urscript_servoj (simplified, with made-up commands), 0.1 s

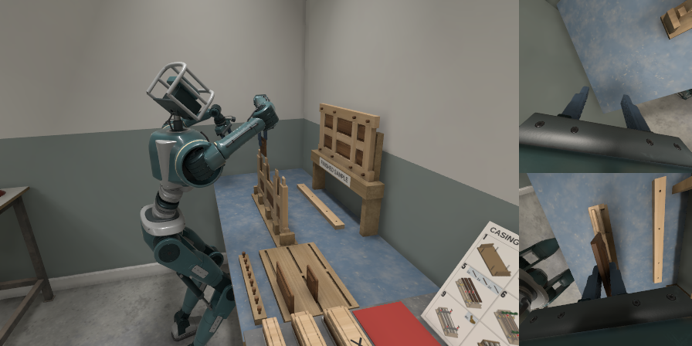R joints 120 6 -96 76 118 -95 -6, 445 29 343, 1 -1 -100, 97 -25 1, 15. L joints 103 86 -79 122 84 -94 -21, 407 400 291, 40 11 -91, -74 -55 -39, 59. Torso joints 330. Base. Camera -222 -1267 692, 42 85 -33, 89 -45 -3
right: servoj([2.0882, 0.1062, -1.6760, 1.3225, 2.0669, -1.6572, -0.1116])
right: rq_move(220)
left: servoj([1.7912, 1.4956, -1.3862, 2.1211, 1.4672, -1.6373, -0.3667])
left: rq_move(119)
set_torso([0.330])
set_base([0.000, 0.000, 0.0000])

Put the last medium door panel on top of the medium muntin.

right: servoj([2.0579, 0.1158, -1.6875, 1.3606, 2.0414, -1.6234, -0.0932])
right: rq_move(255)
